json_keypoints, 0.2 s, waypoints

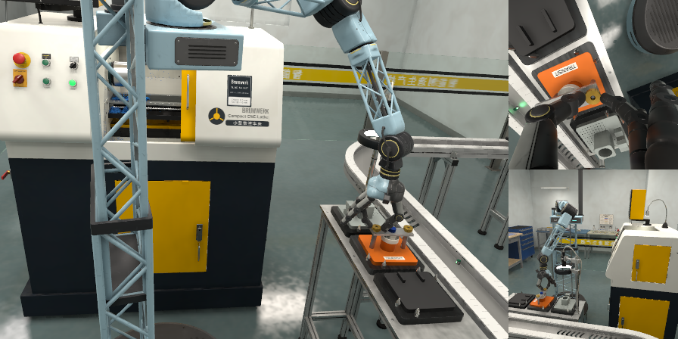R 702 -66 109, 0 0 -100, -78 62 -1, 24, tips 0 -26 175, 30 105 172, 0 22 178, -30 94 177. Base. Camera -124 -1000 799, 34 84 -42, 94 -33 9
{"arm": {"points": [701.1, -65.5, 229.0, 719.0, -79.9, 109.1, 684.2, -52.2, 108.8], "thumb": [0.0, -25.6, 175.4], "index": [30.3, 104.8, 172.2], "middle": [0.0, 22.2, 177.6], "ring": [-30.3, 94.5, 176.6]}, "base": [0.0, 0.0, 0.000]}

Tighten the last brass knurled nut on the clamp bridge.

{"arm": {"points": [700.7, -65.2, 233.9, 721.6, -76.3, 114.1, 680.9, -55.1, 113.8], "thumb": [0.0, -26.3, 175.3], "index": [30.3, 103.2, 173.3], "middle": [0.0, 22.9, 177.6], "ring": [-30.3, 95.0, 176.2]}}
